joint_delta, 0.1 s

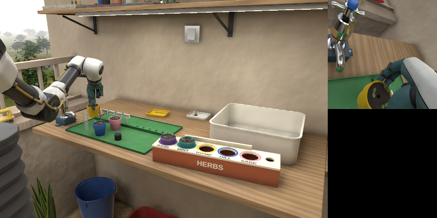R joints 46 -15 68 6 -81 -27, 643 -46 107, 1 0 -100, 82 57 1, 52, tips 15 9 125, 24 77 126, 7 76 126, -10 40 60, -21 40 54. Torso joints 402. Base. Camera -395 -735 479, 90 29 -31, 30 -95 -1

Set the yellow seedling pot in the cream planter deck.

R531491554456427567485t501510500i499495499m500495499r500501497l500501498 B500500500
